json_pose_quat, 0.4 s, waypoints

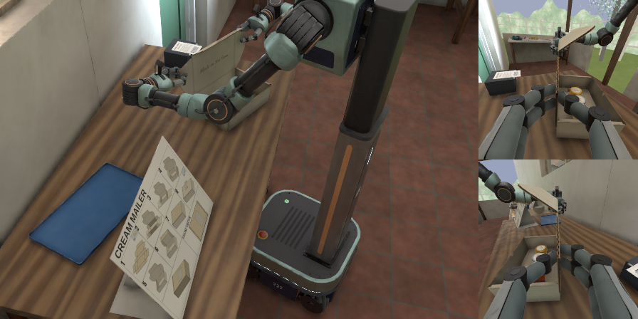R 480 -178 976, 11 97 -21, 99 -12 -2, 0, tips 0 -7 145, 12 8 146, -12 8 146. L 521 163 977, -12 -97 -21, -99 12 1, 0, tips 0 6 145, 12 -9 146, -12 -9 147. Base. Camera -346 1292 1944, 34 -63 -70, -85 -52 5
{"right": {"position": [0.480, -0.178, 0.976], "rotation": [0.422, -0.585, -0.511, -0.467], "gripper": 0.000, "thumb": [0.000, -0.007, 0.145], "index": [0.012, 0.008, 0.146], "middle": [-0.012, 0.008, 0.146]}, "left": {"position": [0.521, 0.163, 0.977], "rotation": [0.475, 0.519, -0.578, 0.413], "gripper": 0.000, "thumb": [0.000, 0.006, 0.145], "index": [0.012, -0.009, 0.146], "middle": [-0.012, -0.009, 0.147]}, "base": [0.000, 0.000, 0.000]}

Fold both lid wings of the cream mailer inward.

{"right": {"position": [0.478, -0.180, 0.975], "rotation": [0.389, -0.625, -0.464, -0.492], "thumb": [0.000, 0.006, 0.138], "index": [0.012, -0.003, 0.142], "middle": [-0.012, -0.003, 0.141]}, "left": {"position": [0.521, 0.162, 0.975], "rotation": [0.446, 0.564, -0.538, 0.441], "thumb": [0.000, -0.008, 0.139], "index": [0.012, 0.001, 0.142], "middle": [-0.012, 0.005, 0.141]}}
